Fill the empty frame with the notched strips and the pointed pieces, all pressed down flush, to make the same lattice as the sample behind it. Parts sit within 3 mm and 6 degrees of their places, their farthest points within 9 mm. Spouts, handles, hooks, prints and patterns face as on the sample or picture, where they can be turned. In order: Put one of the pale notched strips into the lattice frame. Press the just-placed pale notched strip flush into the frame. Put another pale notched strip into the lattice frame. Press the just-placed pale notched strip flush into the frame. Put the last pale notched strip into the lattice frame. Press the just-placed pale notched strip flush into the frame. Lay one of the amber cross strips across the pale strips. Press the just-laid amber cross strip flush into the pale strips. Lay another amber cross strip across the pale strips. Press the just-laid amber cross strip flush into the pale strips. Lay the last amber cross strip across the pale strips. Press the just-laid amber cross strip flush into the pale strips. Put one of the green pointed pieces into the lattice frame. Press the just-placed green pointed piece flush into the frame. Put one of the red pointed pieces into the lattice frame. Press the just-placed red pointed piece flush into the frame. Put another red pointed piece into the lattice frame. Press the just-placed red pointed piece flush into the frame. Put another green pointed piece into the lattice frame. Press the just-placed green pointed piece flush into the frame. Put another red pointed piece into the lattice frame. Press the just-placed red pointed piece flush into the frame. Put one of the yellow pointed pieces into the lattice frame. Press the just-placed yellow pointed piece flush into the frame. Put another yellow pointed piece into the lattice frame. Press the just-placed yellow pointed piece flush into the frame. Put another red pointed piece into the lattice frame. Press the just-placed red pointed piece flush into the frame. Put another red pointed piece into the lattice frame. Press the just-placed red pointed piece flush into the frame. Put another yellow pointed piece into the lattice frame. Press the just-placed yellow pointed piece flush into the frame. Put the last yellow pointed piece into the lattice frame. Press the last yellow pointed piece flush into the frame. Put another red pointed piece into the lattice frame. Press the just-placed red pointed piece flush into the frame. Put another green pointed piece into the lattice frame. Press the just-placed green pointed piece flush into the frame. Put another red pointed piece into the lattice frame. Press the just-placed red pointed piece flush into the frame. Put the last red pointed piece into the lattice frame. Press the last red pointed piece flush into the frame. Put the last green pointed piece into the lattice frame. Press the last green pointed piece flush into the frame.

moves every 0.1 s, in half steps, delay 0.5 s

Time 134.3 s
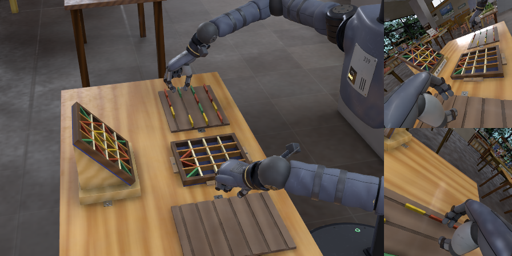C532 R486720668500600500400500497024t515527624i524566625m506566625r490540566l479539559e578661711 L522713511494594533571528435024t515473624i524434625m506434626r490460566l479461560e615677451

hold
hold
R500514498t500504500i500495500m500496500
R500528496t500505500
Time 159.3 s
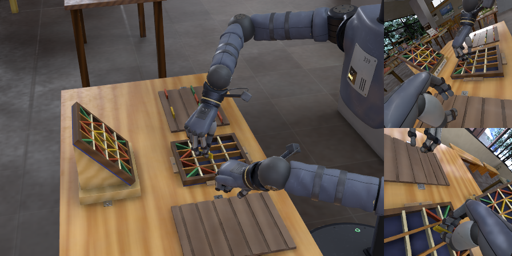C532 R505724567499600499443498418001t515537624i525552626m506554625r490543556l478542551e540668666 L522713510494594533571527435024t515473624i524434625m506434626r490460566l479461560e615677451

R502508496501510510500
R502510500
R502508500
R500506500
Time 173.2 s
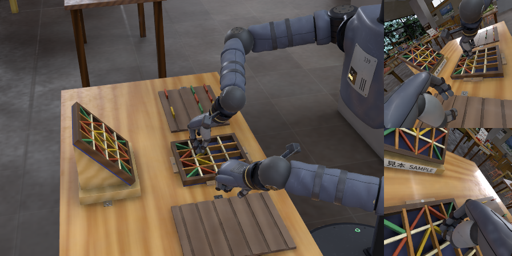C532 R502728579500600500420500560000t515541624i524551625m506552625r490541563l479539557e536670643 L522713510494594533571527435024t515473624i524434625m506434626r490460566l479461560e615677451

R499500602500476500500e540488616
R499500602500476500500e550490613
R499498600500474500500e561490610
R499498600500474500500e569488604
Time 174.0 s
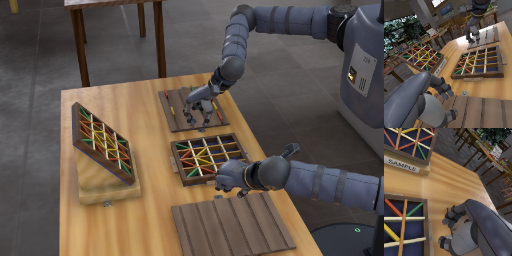C532 R502720608500600500407500536024t515527624i523566625m506566625r491540566l479539559e545662677 L522713510494594533571528435024t515473624i524434625m506434626r490460566l479461560e615677451

R499500602500476500500
R499500602500476500500
R500502596500476500500
R499508584500478500500
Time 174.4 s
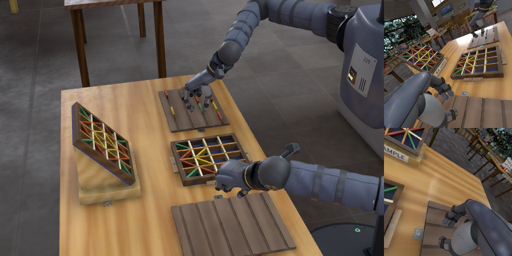C532 R501720631501600500401501517024t515527624i523566625m506566625r491540566l479539559e562659699 L522713511494594533571527435024t515473624i524434625m506434626r490460566l479461560e615677451

R497520554500486500500
R498526524500494500500
R499518506
hold
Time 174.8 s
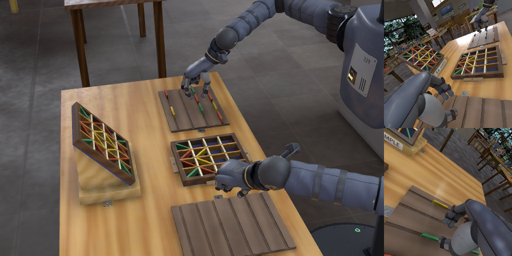C532 R501720653501600500400501497024t515527624i523566625m506566625r491540566l479539559e581658712 L522713511494594533571528435024t515473624i524434625m506434626r490460566l479461560e615677451

hold
hold
R500516498t500503500i500497500m500496500
R500532496500498502500t500504500
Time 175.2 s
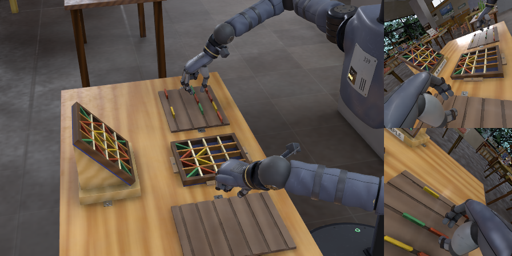C532 R501724666501600500401501486024t515527624i523566625m506566625r491540566l479539559e589658715 L522713511494594533571527435024t515473624i524434625m506434626r490460566l479461560e615677451

R500532498i500497500m500495500
R500522500t500503500i500497500m500495500
R500512500t500503500i500497500m500495500
R500504500t500503500i500496500m500495500
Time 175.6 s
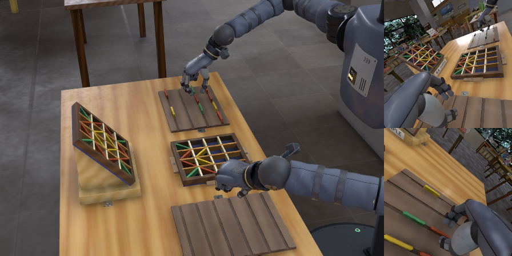C532 R501724666501600500401501486024t515527624i523566625m506566625r491540566l479539559e589658715 L522713511494594533571527435024t515473624i524434625m506434626r490460566l479461560e615677451

Rt500504500i500496500m500495500
Rt500504500i500496500m500495500
Rt500505500i500496500m500495500
Rt500505500i500496500m500496500
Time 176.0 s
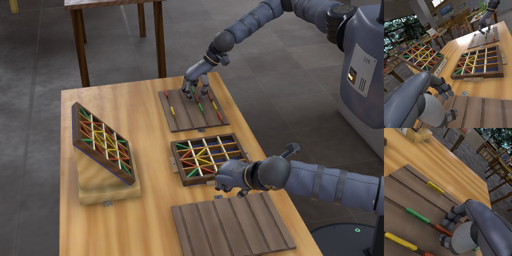C532 R501731666500600500401500485015t515531624i523562625m506560625r491540566l479539559e588659715 L522713511494594533571527435024t515473624i524434625m506434626r490460566l479461560e615677451

Rt500501500i500496501m500500499
Ri500496500m500501499
Rt500506498i500499499m500497498
R500506502500502500500t501513497i499497498m500493498r499500498l500500499
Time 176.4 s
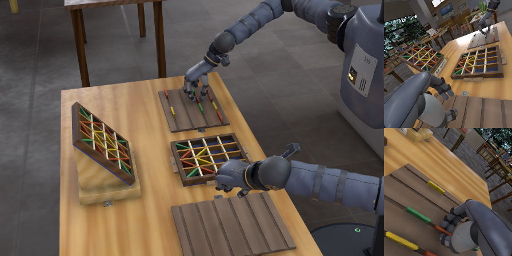C532 R501731666500600500401500485008t515533625i523558625m506555625r491540566l479539559e588659715 L522713510494594533571528435024t515473624i524434625m506434626r490460566l479461560e615677451

R498506504t502519494i498495497m499491497r500500497l500500497
R498506504500502498500t502520493i498493497m499490496l501500497
Rm499489495r500500497
Rt502517494r500500497l501501498
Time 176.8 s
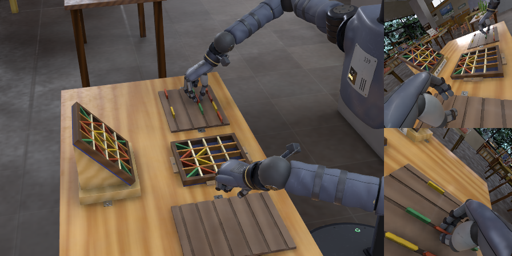C532 R501731666500600500401500485005t515533625i524553626m506554625r491540566l479539559e588659715 L522713510494594533571528435024t515473624i524434625m506434626r490460566l479461560e615677451

Rm499490495l500500498
R500504502t501517494r500500497l500500498
R502490502r500500497l500500498
R500472498500502500500
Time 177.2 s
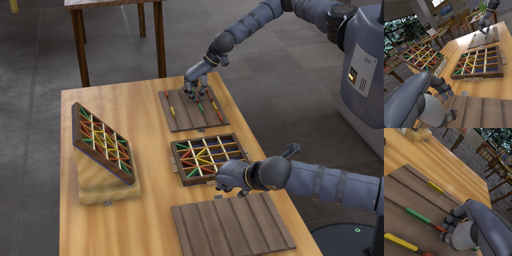C532 R501731666500600500401500486001t515537624i523553625m506553626r490540564l479539557e587659715 L522713510494594533571528435024t515473624i524434625m506434626r490460566l479461560e615677451

R500454476500510502500m500489494r500501497l500501498
R500448450502520502500e473490492
R499464422502526500500e444490477
R496486403500528500500r499501499l500501499
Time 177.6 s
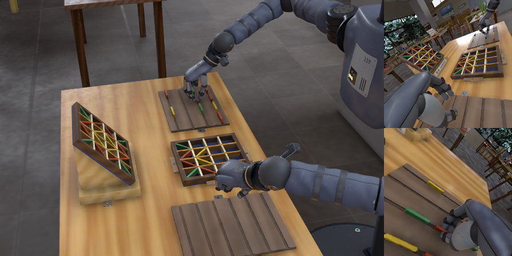C532 R501731666500600500401500486001t515537624i523553625m506553626r490540561l479540555e587660715 L522713510494594533571528435024t515473624i524434625m506434626r490460566l479461560e615677451

R497500395500528500500
R499500396500530502500
R501498396500530502500i499494498m497489494r500501499
R501500396502530500500
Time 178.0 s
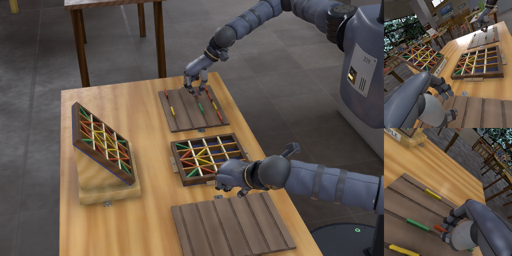C532 R501722661499600500400499494001t515537624i523553625m508553626r491541557l479541552e586658714 L522713511494594533571527435024t515473624i524434625m506434626r490460566l479461560e615677451

R499500396502530500500e412508402
R497500395500530502500e421508393
R499500396500528502500e431508388
R501502398500528500500
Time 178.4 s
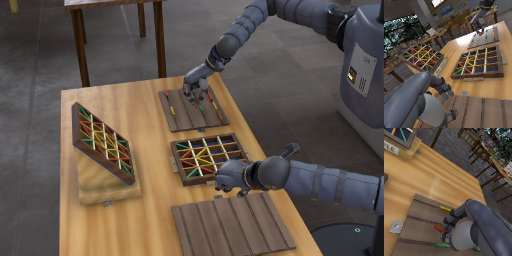C532 R500721638499600500401499516001t516537624i523553625m508552626r490542557l478542551e567659703 L522713511494594533571527435024t515473624i524434625m506434626r490460566l479461560e615677451

R498504402500528502500
R500512412500524502500
R499520446500514500500
R500528480500506500500
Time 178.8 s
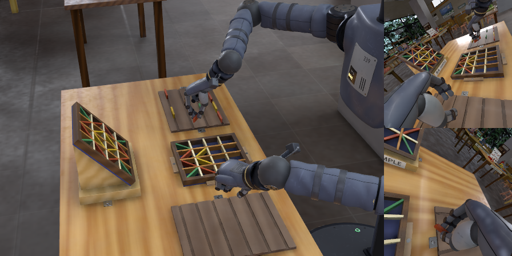C532 R500720615498600501408498539001t516537624i523554625m506552625r490542556l478542551e548662682 L522713510494594533571527435024t515473624i524434625m506434626r490460566l479461560e615676451

R500520498t500516494r500501500
hold
hold
hold
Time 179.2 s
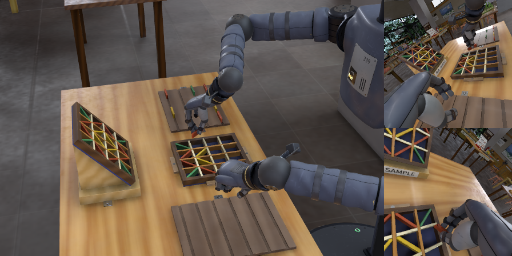C532 R500722592497600502418497558001t516537624i523554625m506552625r490542556l478542551e537667654 L522713510494594533571527435024t515473624i524434625m506434626r490460566l479461560e615677451

R500498500496492500500
R500496500492484499500e504490524
R500496502490482499500
R500496502490484501500
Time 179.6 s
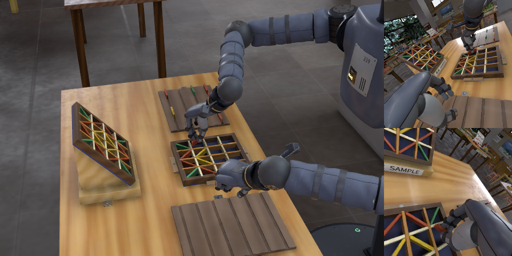C532 R500726591497600502419497559001t516537624i523554625m506552625r490543556l478542551e537668654 L522713511494594533571527435024t515473624i524434625m506434626r490460566l479461560e615677451

R500500500492490501500t499515494m499488493
R502504500496496502500
R500508502
R500512500
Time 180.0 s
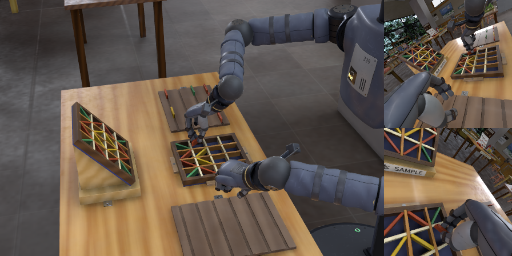C532 R500725591497600499416498554001t516537624i523554625m506552625r490543556l478542551e538667656 L522713510494594533571527435024t515473624i524434625m506434626r490460566l479461560e615677451

R502510500
R502504502
R502504502502500498500
R500506500506500495500
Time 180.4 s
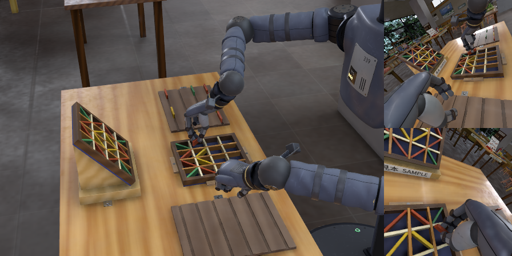C532 R500725591497600493412501547001t515537624i523554625m504551625r490543556l478542551e539667661 L522713510494594533571527435024t515473624i524434625m506434626r490460566l479461560e615677451

R500508498506500495500
R500508498506500495500
R500506500
Rt499516494
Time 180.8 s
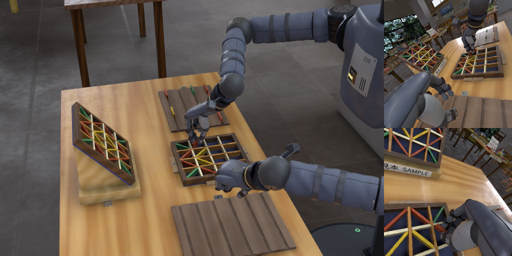C532 R500727591497600493412500547001t515537624i523554625m503551625r490543556l478542551e539668661 L522713510494594533571527435024t515473624i524434625m506434626r490460566l479461560e615677451

hold
hold
R502506500
R502508500
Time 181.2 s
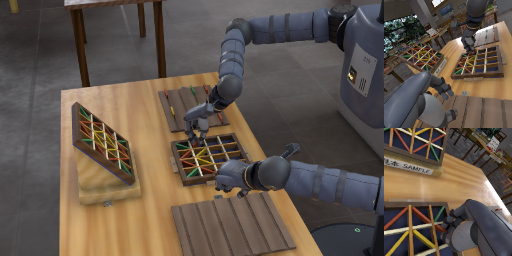C532 R500728590500600498412501547001t515537624i523554625m503551624r490543556l478542551e538668658 L522713510494594533571527435024t515473624i524434625m506434626r490460566l479461560e615677451

Rt498516495
R502508502
R502508502
R502508502
hold
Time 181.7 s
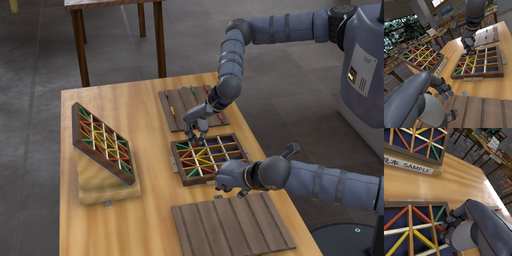C532 R499728590501600498412501547001t515537624i523554625m503551624r490543556l478542551e538668658 L522713510494594533571528435024t515473624i524434625m506434626r490460566l479461560e615677451

hold
R502496502
R502486502
R502478502
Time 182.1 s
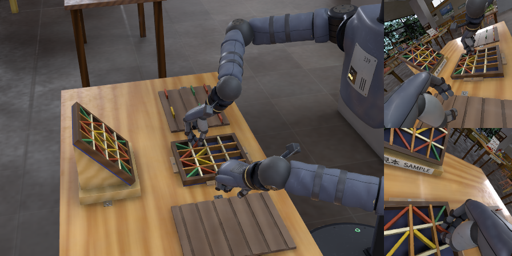C532 R499729590501600498412501547001t514536624i523554625m503551624r490543556l478542551e538668658 L522713510494594533571528435024t515473624i524434625m506434626r490460566l479461560e615677451

R502476500
R500484500
hold
hold
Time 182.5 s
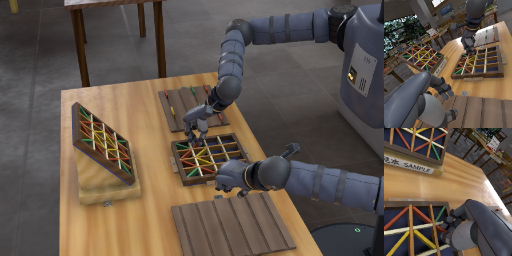C532 R499728590501600498412502547001t514536624i523554625m503551624r490543556l478542551e538668658 L522713510494594533571527435024t515473624i524434625m506434626r490460566l479461560e615677451

Rt498516494i499493497
hold
R502502500494500505500e503498512
R502504502485498509500
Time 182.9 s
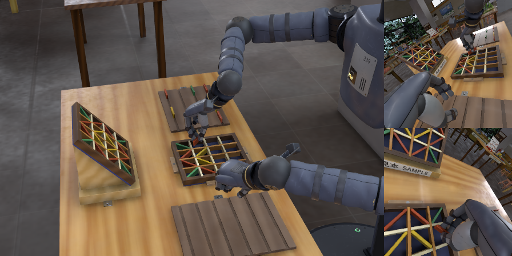C532 R500724591501600498412502547001t514536625i523554625m503551625r490543556l478542551e538667658 L522713511494594533571528435024t515473624i524434625m506434626r490460566l479461560e615677451

R500506504483498509500
R500508504483500509500
R502510504490500505500
R502510500
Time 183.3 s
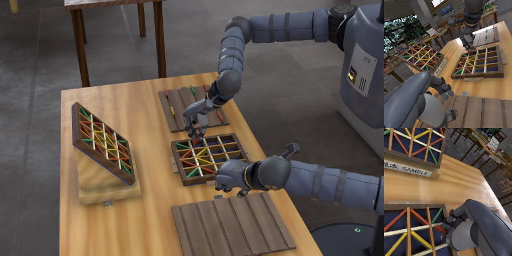C532 R500724591501600498412502547001t514536625i524553625m503551625r490543556l478542551e538667658 L522713510494594533571527435024t515473624i524434625m506434626r490460566l479461560e615677451

R500508500
R500506502
R500506502502500498500
R500506500506500497500
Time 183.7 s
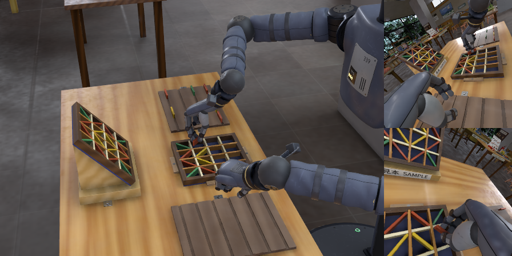C532 R499725591494599486411501546001t514536624i524553625m503551625r490543556l478542551e540668664 L522713511494594533571527435024t515473624i524434625m506434626r490460566l479461560e615677451

R500506498508500495500
R498506498506500495500
R498504498504500496500
hold
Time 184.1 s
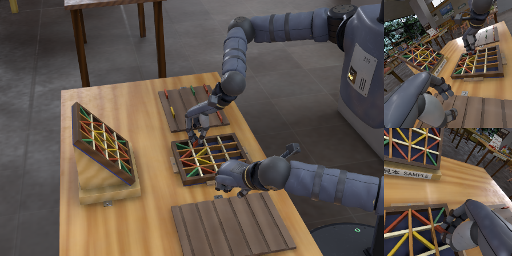C532 R500727591494599485411501546001t514536624i524553625m503551625r490543556l478542551e540669665 L522713510494594533571527435024t515473624i524434625m506434626r490460566l479461560e615677451

hold
R500500500t498513496i499495498m502491495
R500498500t499504499i499498500m501497499
Rt500499500i500501500m499501500
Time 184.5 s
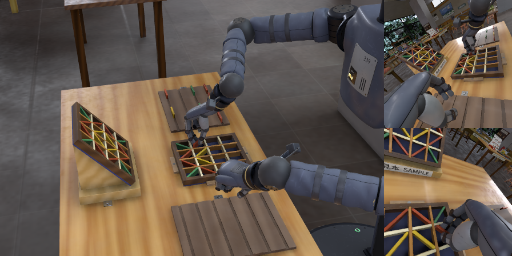C532 R499728591497599490411502546001t514536624i524553625m503551625r490543556l478542551e540669663 L522713510494594533571528435024t515473624i524434625m506434626r490460566l479461560e615677451

R500496500t500498500i500502500m499502500
R500494500t500497500i500504500m499503500
R500490500t500497500i500504500m499503500
R502488500506508499500m499503500
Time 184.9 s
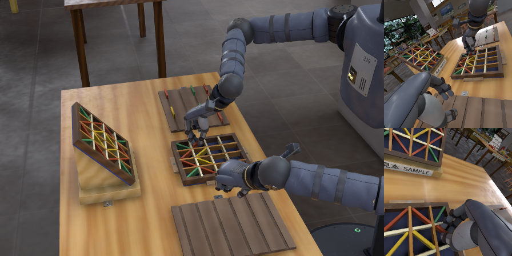C532 R499728591498600491411502546002t514536625i524553625m505551625r490543556l478542551e540669662 L522713511494594533571527435024t515473624i524434625m506434626r490460566l479461560e615677451

R504486500510518497500t501500500i500503500m501505500r500498503l500499501
R504486498510522497500r500497504l500498505e489490465
R502488500510520497500i500502500m502504500r500498506l500499504e491490467
R502494500508512497500m502502500l500499503e494494477
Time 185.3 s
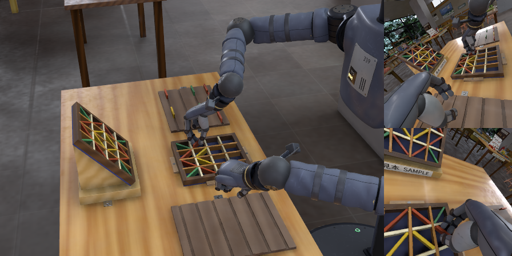C532 R499727591498600491411502546007t514533625i524556625m503554625r490543556l478542551e539669662 L522713510494594533571527435024t515473624i524434625m506434626r490460566l479461560e615677451

R502498500r500500503l500500502
Rr500500502
Rm501500500r500500502l501500502
Rt500506499i500497500m501496500r500500503l501499503
